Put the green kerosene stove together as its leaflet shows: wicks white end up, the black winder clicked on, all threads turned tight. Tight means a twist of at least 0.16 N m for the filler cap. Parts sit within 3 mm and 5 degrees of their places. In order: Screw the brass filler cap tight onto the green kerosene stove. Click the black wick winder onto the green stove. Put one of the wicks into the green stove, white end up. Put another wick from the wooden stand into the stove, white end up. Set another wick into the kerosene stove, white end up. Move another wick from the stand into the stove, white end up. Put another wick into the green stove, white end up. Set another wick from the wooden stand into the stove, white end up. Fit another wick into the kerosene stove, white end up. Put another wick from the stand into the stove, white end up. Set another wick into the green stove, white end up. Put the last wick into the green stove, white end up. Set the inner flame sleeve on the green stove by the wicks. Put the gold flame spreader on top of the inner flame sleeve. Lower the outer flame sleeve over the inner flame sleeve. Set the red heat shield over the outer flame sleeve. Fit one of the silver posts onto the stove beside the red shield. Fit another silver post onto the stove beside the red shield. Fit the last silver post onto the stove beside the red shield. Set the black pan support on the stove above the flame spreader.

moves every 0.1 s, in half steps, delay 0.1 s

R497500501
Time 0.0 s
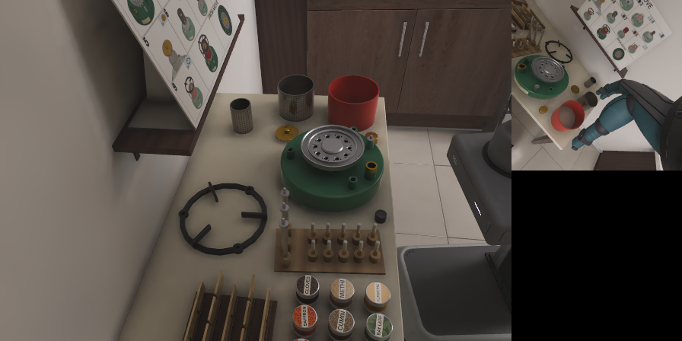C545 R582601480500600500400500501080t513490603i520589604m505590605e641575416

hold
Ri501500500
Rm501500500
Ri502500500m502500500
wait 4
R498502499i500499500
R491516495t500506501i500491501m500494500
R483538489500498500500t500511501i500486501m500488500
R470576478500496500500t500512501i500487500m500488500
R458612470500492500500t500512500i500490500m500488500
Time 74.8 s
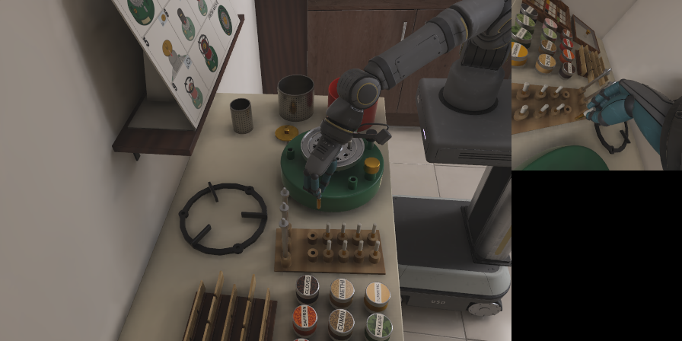C545 R519658395499600500422499437000t513533605i520548606m506543605e605594446

R566422641503512499500
R569434644503512499500
R566454641501512498500
R562478633501512496500
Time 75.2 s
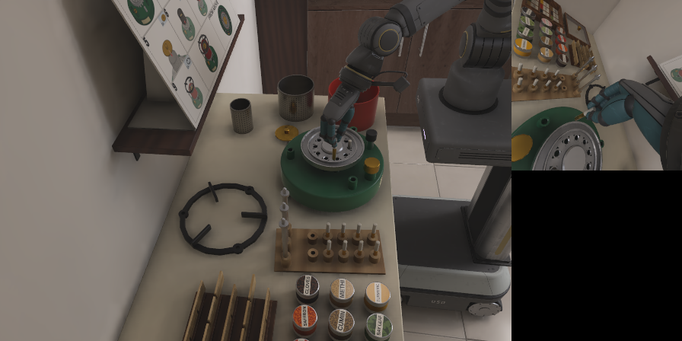C545 R530644418498600500418499443000t513533605i520548606m506543605e618579464

R553508613501510496500
R542534590
R527546559501504498500
R516546533
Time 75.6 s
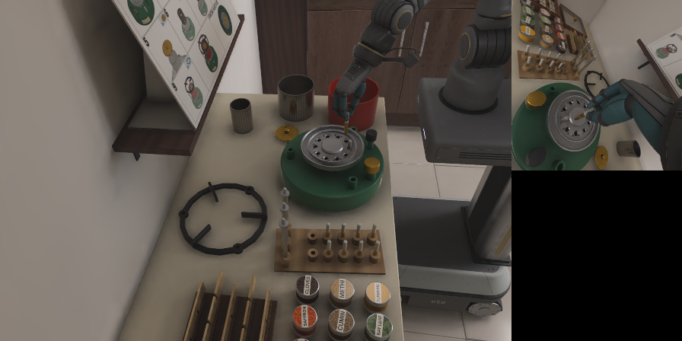C545 R538646436500600500415500447000t513533605i520548606m506543605e623574490

R508534514500502500500
hold
hold
hold
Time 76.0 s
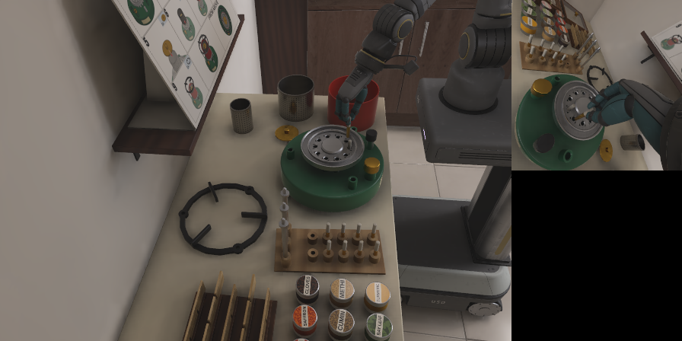C545 R540651439500600500414500448000t513533605i520548606m506543605e623575493

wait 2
R494508500
R492514499
R492522497
R496524499
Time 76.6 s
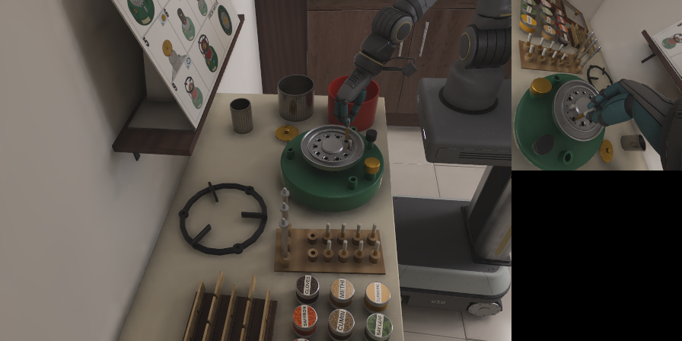C545 R539653438500600500414500448000t513533605i520548606m506543605e623574491

R497532501
R501540504
R501542504
R500540506
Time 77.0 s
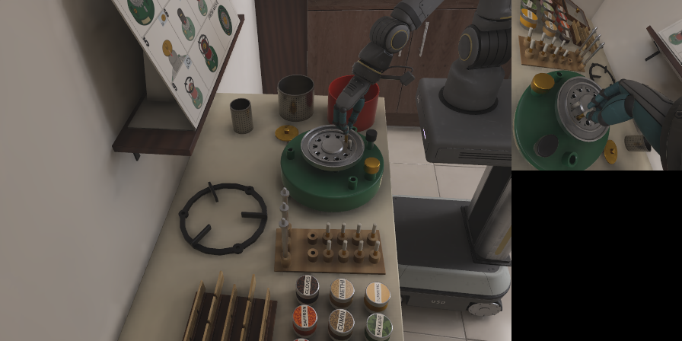C545 R539658438500600500414500448000t513533605i520548606m506543605e622574486

R500532506
R500526506
hold
hold
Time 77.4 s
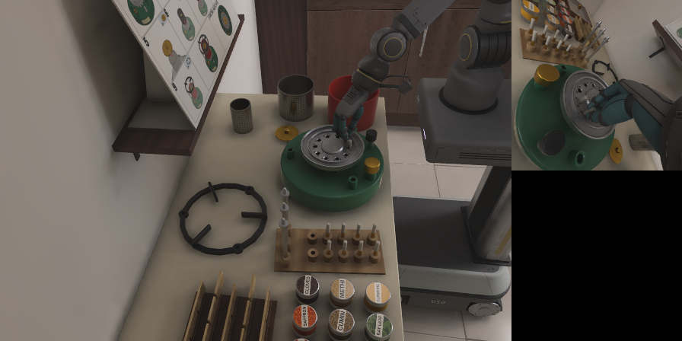C545 R539664439500600500414500448000t513533605i520548606m506543605e622575479

hold
R499500502
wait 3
Rt501501499i500499499
R499496502t500501500i500499500
R500486500t500499500i500501500m500501500
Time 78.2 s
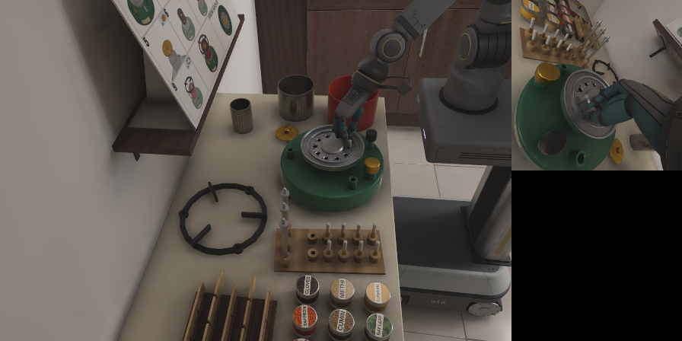C545 R539664439500600500414500448000t513532604i520548605m506543605e622575478

R500476500t500498500i500502500m500502500
R501466498t500497500i500503500m500503500
R500464494t500497500i500503500m500504500
R504464465500498500500t500492500i500508500m500511500
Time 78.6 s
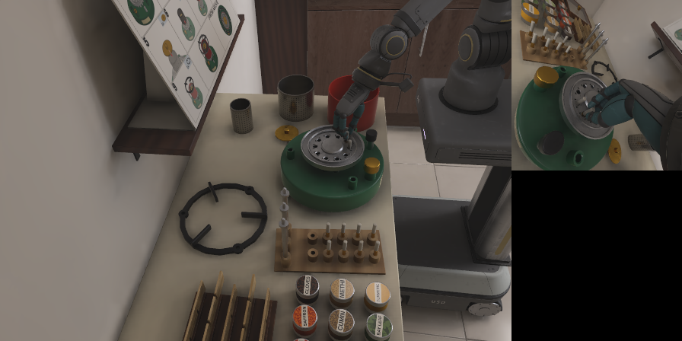C545 R539661439500600500414500448004t513531605i520550605m506544605e622574482

R508470431500496500500t500491500i500508500m500512500
R507478392502494501500i500505500
R503488365500492500500
R491498350500490500500
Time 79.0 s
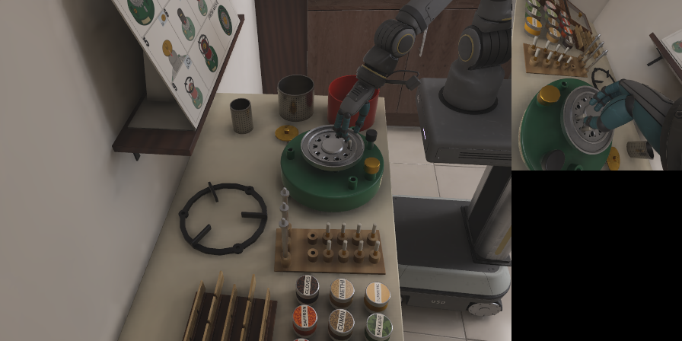C545 R540656430500600500415500447022t513522605i520558606m506556605e623575480

R478508343498488499500
R463518344498486499500
R452524346498486499500
R438532354498488499500
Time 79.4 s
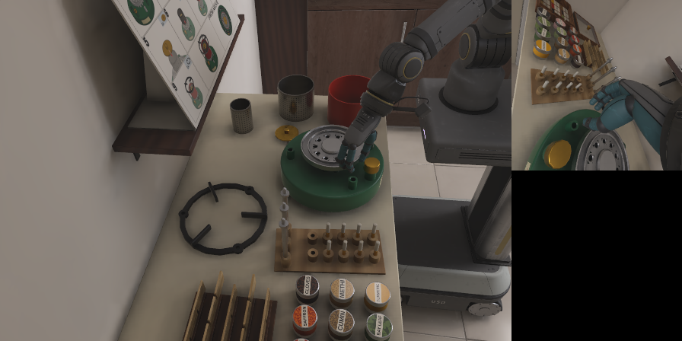C545 R538656404500600501419500442024t513521605i520558606m506557605e621581457

R429538363498488499500e425604402
R427548386497490501500
R432554411497492501500
R452552444497494501500
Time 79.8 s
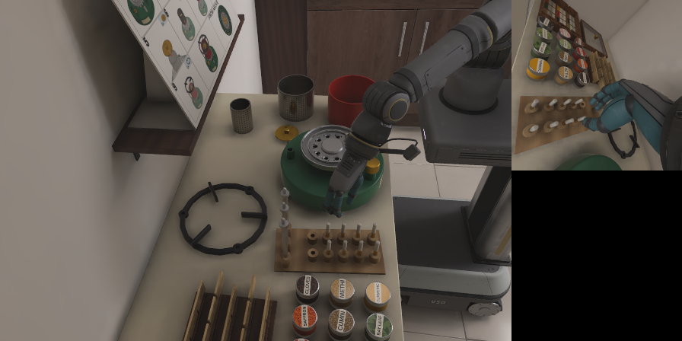C545 R527662381501600502423502436024t513521605i520558606m506557605e610597440

R470542472
R485526488
hold
R497504501
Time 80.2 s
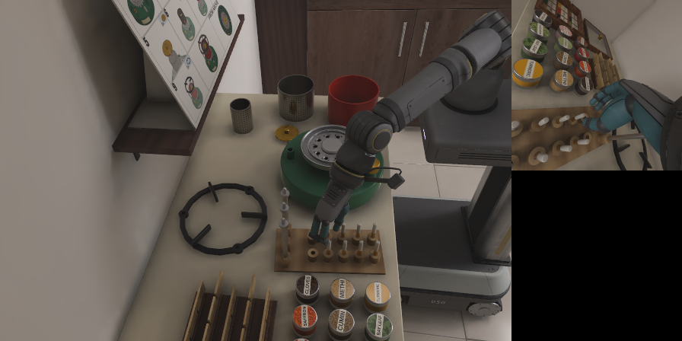C545 R521670373501600501425501434024t513521605i520558606m506557605e602608436

hold
hold
hold
R501516503t500506500i500494500m500496501
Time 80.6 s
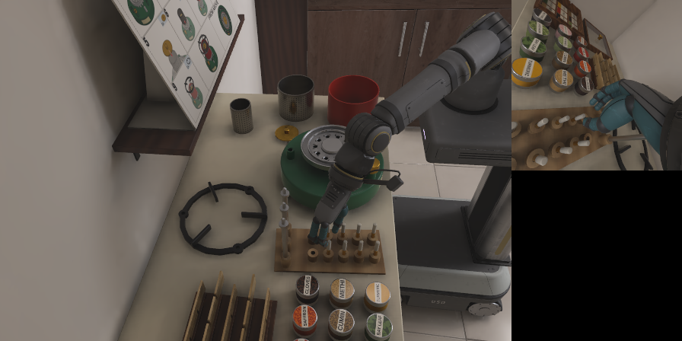C545 R521671373500600501425501434024t513521605i520558606m506557605e602608436

R503532503499500502500
R503540503t500506500i500494500m500495500
R501534503t500505500i499494500m500494500
R499522502t500505500i500494500m500494500
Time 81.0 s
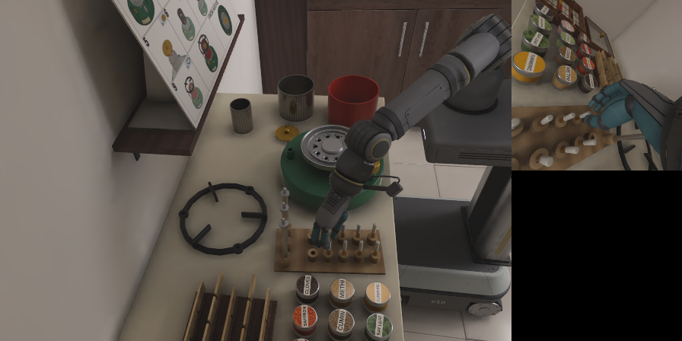C545 R521676373499600500425500434013t513527605i520552606m506553605e602608436

R499510502t500505500i500494500m500494500
Rt500505500i500493500m500494500
Rt500505500m500494500
Rt500502499i499497499m499498499
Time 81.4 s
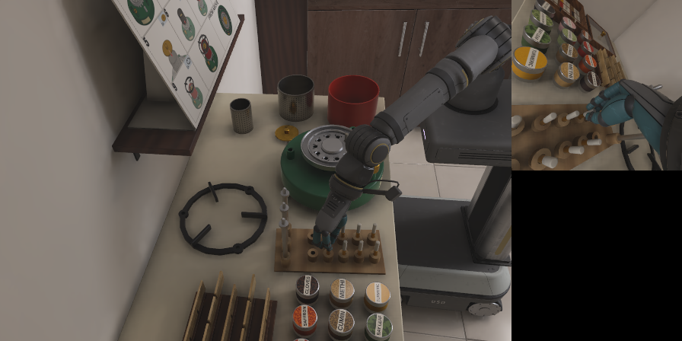C545 R521678373499600500425500434001t513531605i521545606m506546606e601609435

Rt500503498
hold
Ri500501500
hold
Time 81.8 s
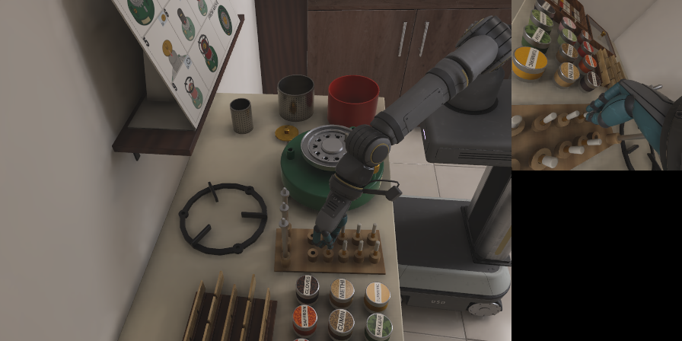C545 R521678373499600500425500434000t512531604i520542605m505545605e601609435

hold
R499482502
R499462504
R501430509498504499500
R506408519498510499500
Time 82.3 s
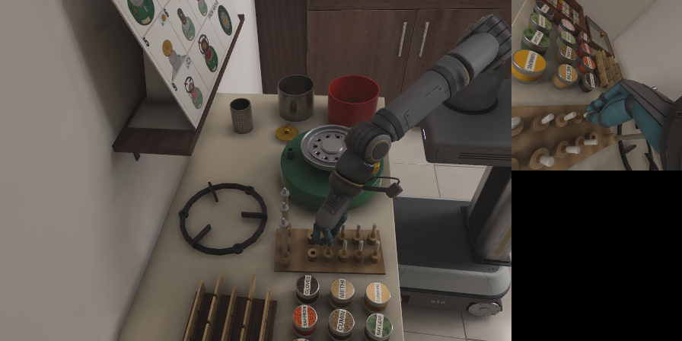C545 R521674373499600500424500434000t512531604i520542605m505545605e602608436

R515392546500518500500
R523388577500526500500e564426528
R531400607500532500500
R539416627500536500500
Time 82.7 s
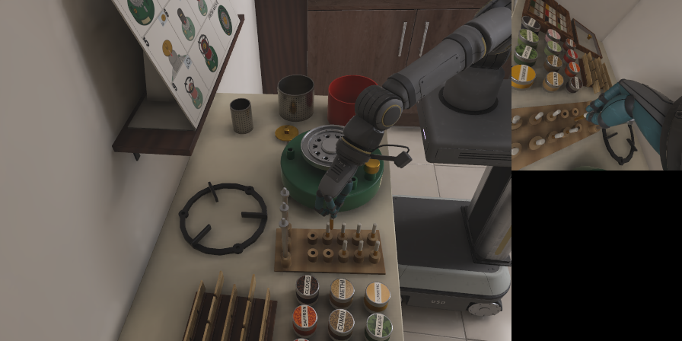C545 R524657381499600500418499443000t512531604i520542605m505545605e608599439

R542434641501540498500
R544448648501540498500
R545466651503538499500e576444570
R544482648503536499500e571456568
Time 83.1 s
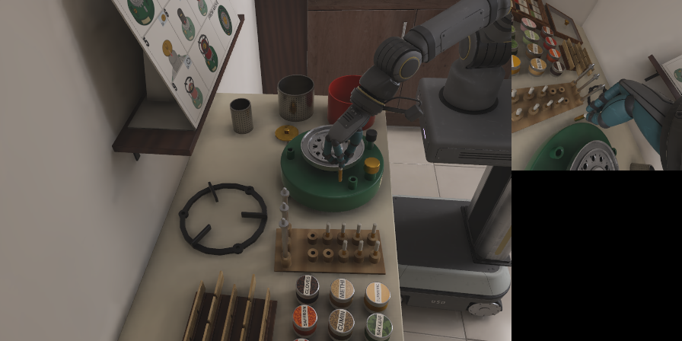C545 R530646403499600499408498462000t512531604i520542606m505545605e622586449

R540506630503530499500e559470555
R531524607501524498500e543482541
R521534571501516498500e525492520
R510534542503510499500
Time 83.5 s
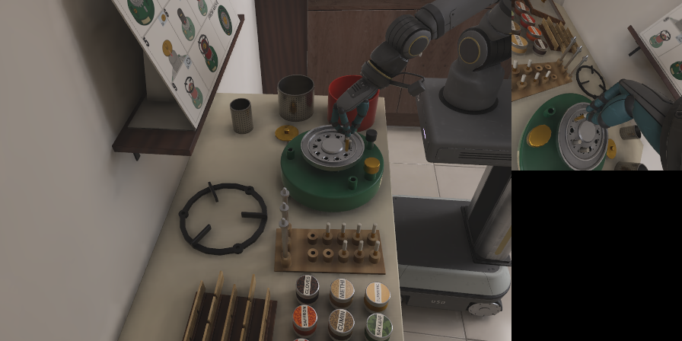C545 R537647424499600499403499477000t512531604i520542606m505545605e632579460

R504524518
hold
hold
hold
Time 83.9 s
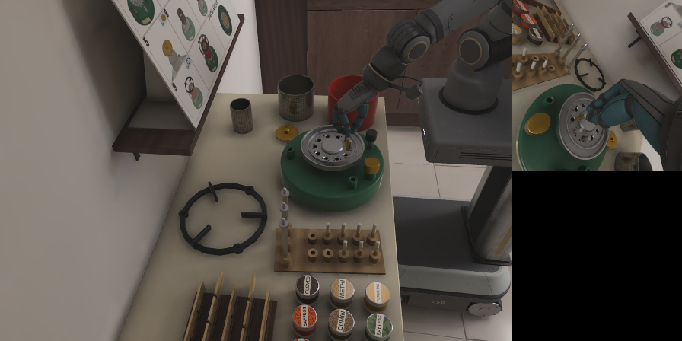C545 R538651427499600500402499480000t512531604i520542606m505545605e633579460

hold
R497508501
R496516501
R496524501
R496526501
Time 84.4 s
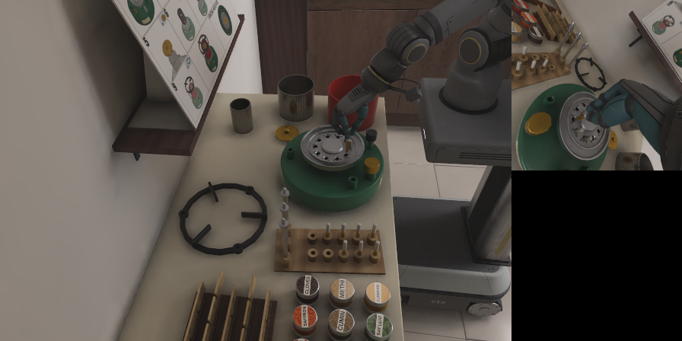C545 R537653427499600500402499480000t512531604i520543606m505545605e633580459

R497532501
R501538503
R502542501
R504542501
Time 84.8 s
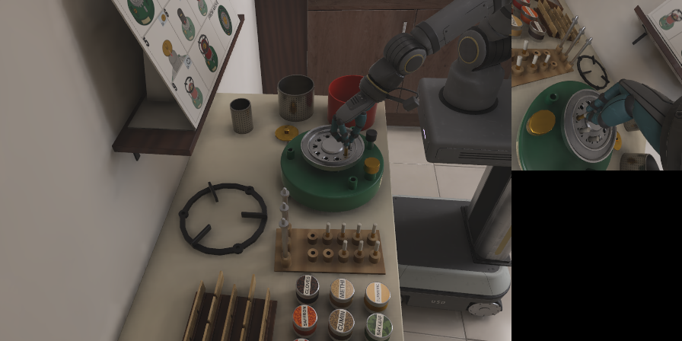C545 R537658427499600501402499480000t512531604i520543606m505545605e631580458

R502534501
R501524503
hold
R499506502
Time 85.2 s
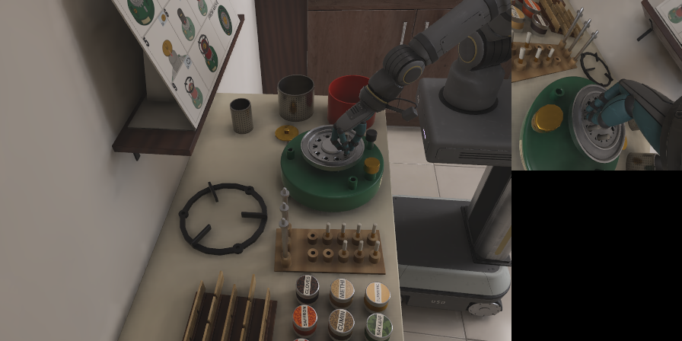C545 R538664427499600501402499480000t512531604i520543606m505545605e629581456

R499502502
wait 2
R499498502t500501500
R499496502t500499500i500501500m500499500
R499486502m500501500
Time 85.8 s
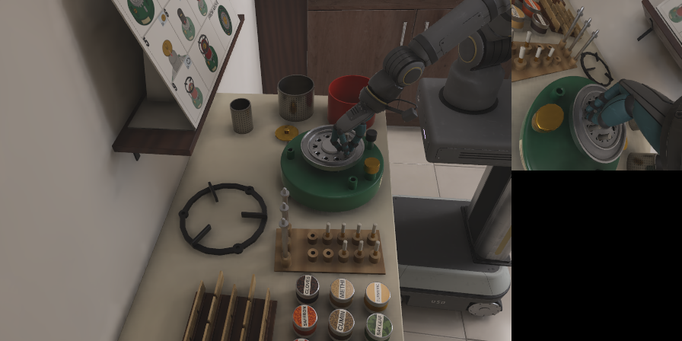C545 R538664427499600500402499480000t512531604i520543606m505545605e629581456

R499476502t500498500i500502501m500502500
R498466499t500498500i500505501m500503500
R495460492498496499500t500497500m500504500
R485464465500488500500t501492500i500513500m500509500
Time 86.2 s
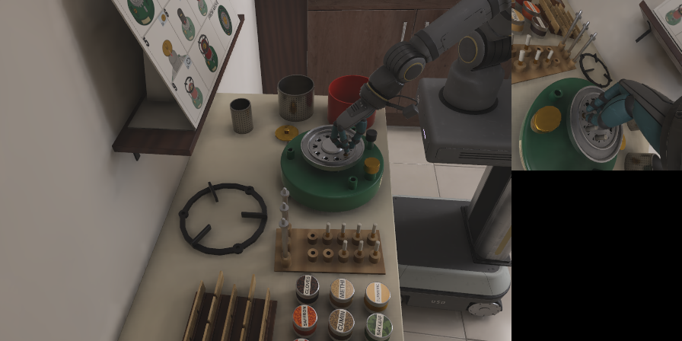C545 R538661427499600500402499480004t512529604i519544606m505547605e630581457

R470470430500480500500t501491500i500515500m500510500
R457488391500468500500t501494500i500511499
R448504364501456498500t500498500i500504499
R445522352499448497500e408552443
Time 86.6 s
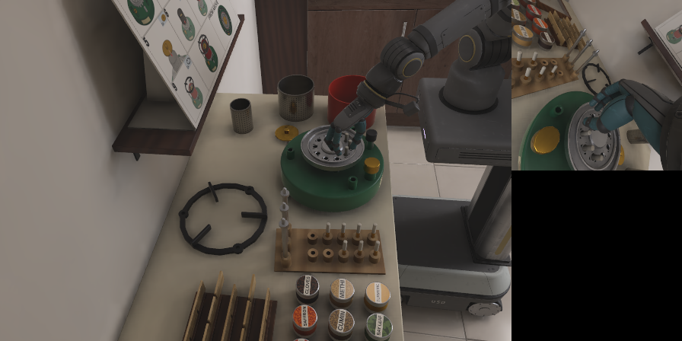C545 R534656417499600501404499471024t513521604i519558606m505557605e626582455

R445538352498446499500e404566442
R453556372496452499500i501500500
R460566398496460499500
R475562435496474499500
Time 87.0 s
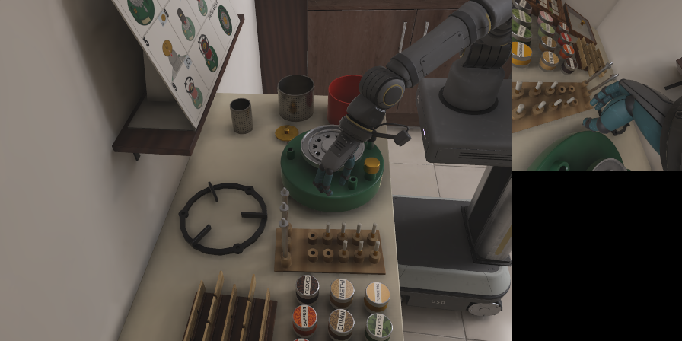C545 R525661393500600502417501445025t512521604i520558605m505558605e611592445

R486550467497484501500
R496532488497492501500
hold
hold
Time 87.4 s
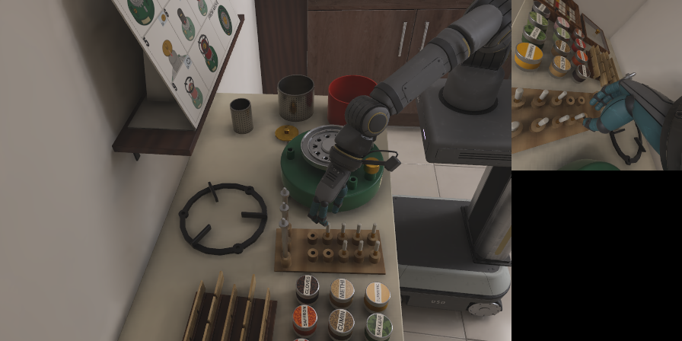C545 R522670384501600501424501435025t512521604i520558605m505558605e604599442

hold
hold
R500516500499498502500t500503500i500497500m500497500
R500532500t500505500i500495500m500495500
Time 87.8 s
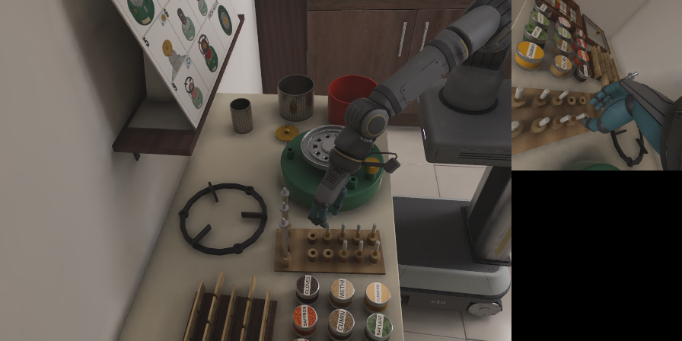C545 R522671384501600500424501435024t512521604i520558605m505558605e603599442

R500540500499498502500i500495500m500495500
R499534502t500504500i500495500m500495500
R499522502t500504500i500495500m500495500
Rt500504500i500495500m500495500
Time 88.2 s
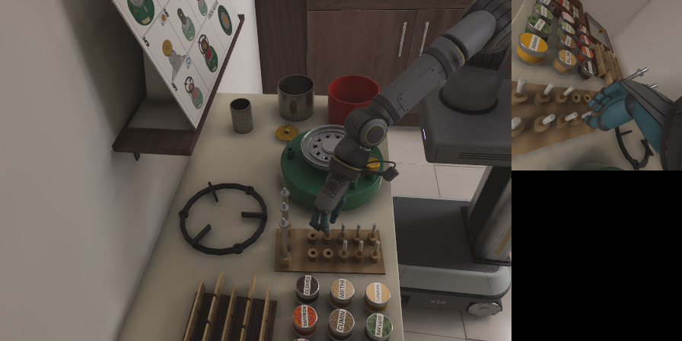C545 R522677384500600500425500434013t513526604i520552605m505552605e602600442

Rt500504500i500495500m500495500
Rt500504500i500494500m500495500
Rt500504500i500494500m500495500
Rt500504500m500495500
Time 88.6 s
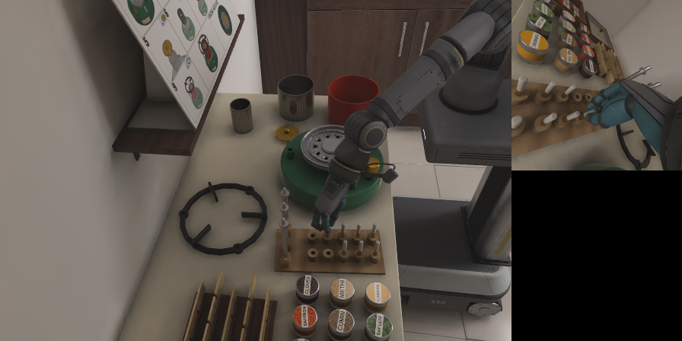C545 R522678384500600500425500434003t513530605i521546606m505546606e602600442

Rt500501499i499498499m500499499
Rt500503499
hold
Rt500504499i500498499m500498499
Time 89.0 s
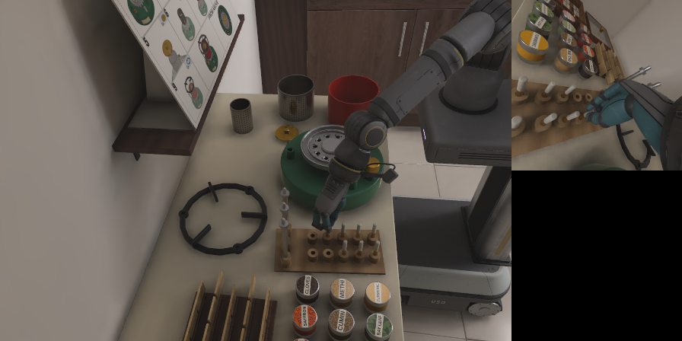C545 R522678384500600500425500434001t513531604i520544605m505545605e602600442

hold
hold
R501482503
R501460504
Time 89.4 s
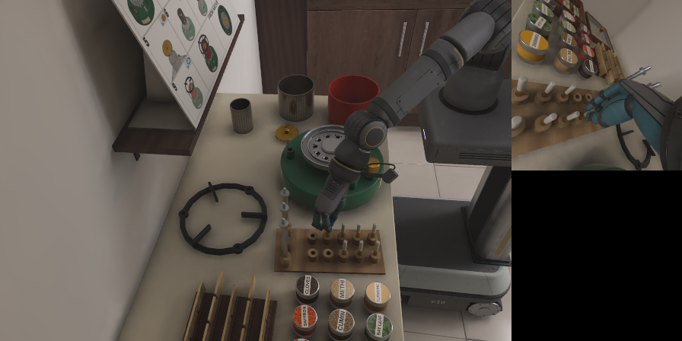C545 R522678384500600500425500434000t513532604i521543605m505545605e602600442

R500428511
R499404525
R498390557
R501390590e532434558
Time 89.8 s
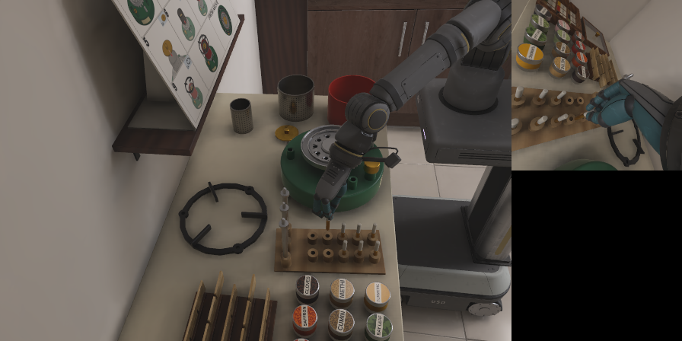C545 R522666386499600500425499434000t513532604i521543605m505545605e604597444

R507402622e536428575
R514418641e541428587
R523436653e545434599
R532450658
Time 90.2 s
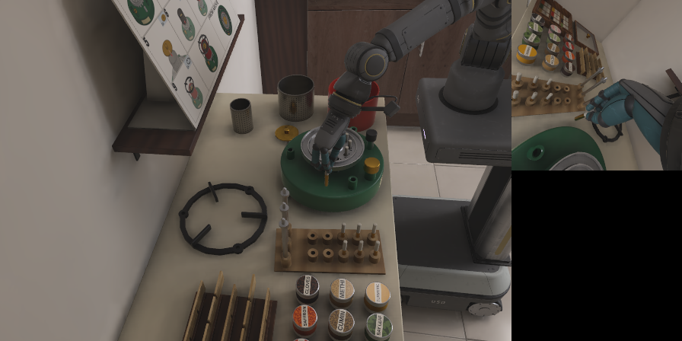C545 R523650405499600499425499434000t513532604i521543605m505545605e609585455

R540466657
R546482655
R548504637
R544524614
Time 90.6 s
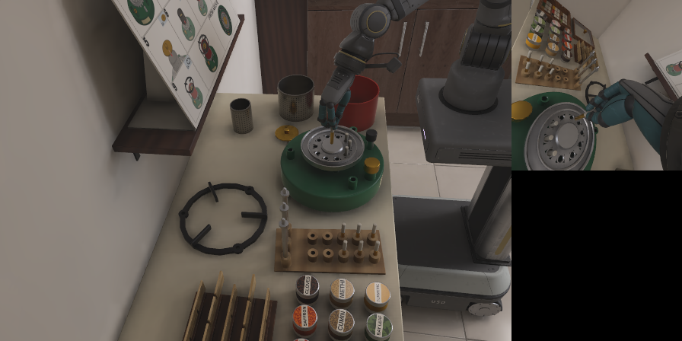C545 R530645431499600499425499434000t513532604i521543605m505545605e617576474

R532534576
R518536543
R506524517
R502514507
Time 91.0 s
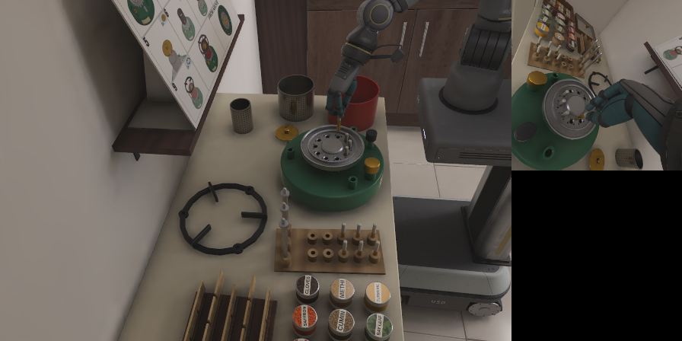C545 R535650443499600499425499434000t513532604i521543605m505545605e622574485

hold
hold
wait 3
R500498500
R498498499
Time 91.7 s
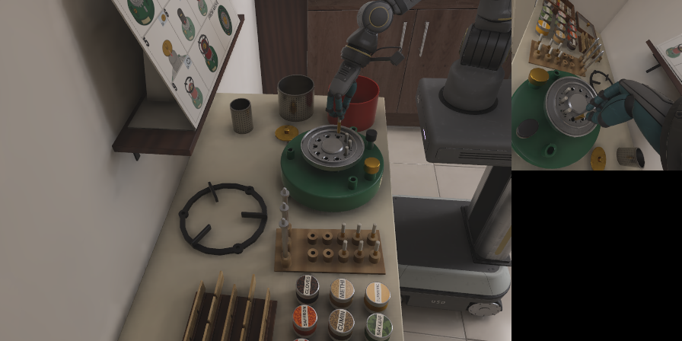C545 R535651443500600500425500434000t513532604i521543605m505545605e622574485

hold
R498500499
hold
hold
R497508501
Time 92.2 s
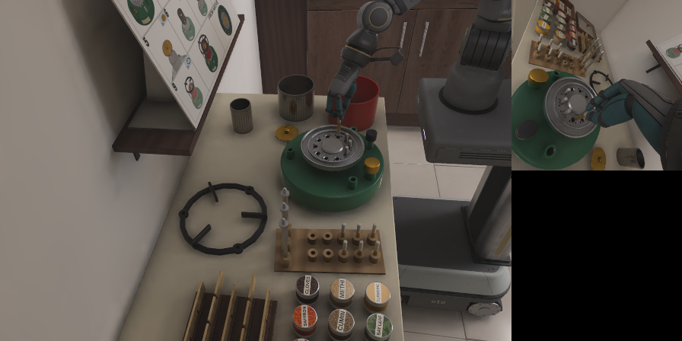C545 R535651443500600500425500434000t513532604i521543605m505545605e622574484

R496516501
R496522501
R498524499
R500532500
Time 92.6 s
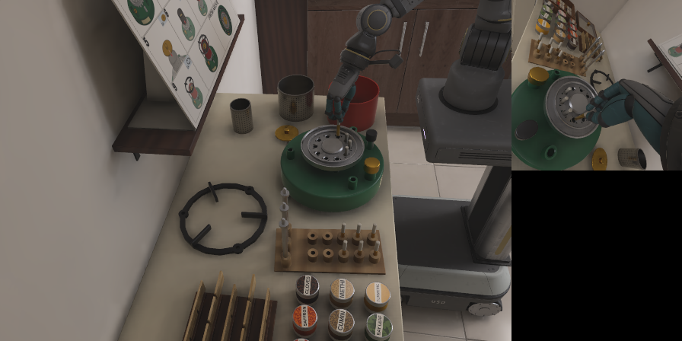C545 R535653443500600500425500434000t513532604i521543605m505545605e621575483

R501540503
R501542503
R501542504
R501532503
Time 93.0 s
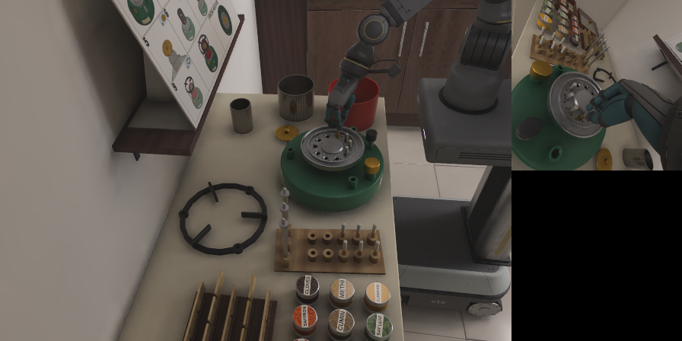C545 R535659443500600500425500434000t513532604i521543605m505545605e619575480

R501524503
R499514502
R499506502
hold
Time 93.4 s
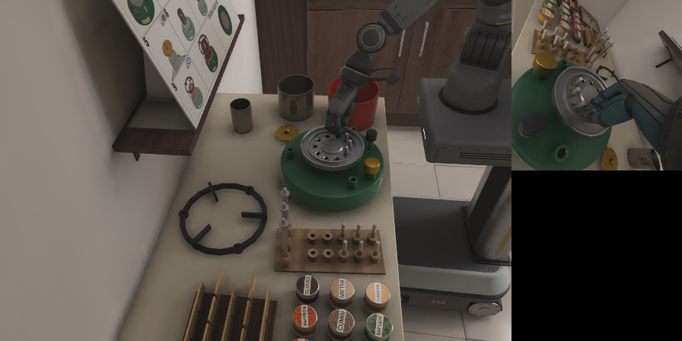C545 R535664443500600500425500434000t513532604i521543605m505545605e618576478

hold
Ri499498500
R499496502t500499500i500502501m500502500
R500486500t500493500i500508500m500508500
R500476500t500490500i500512500m500512500
R500468500t500491500i500514500m500511500
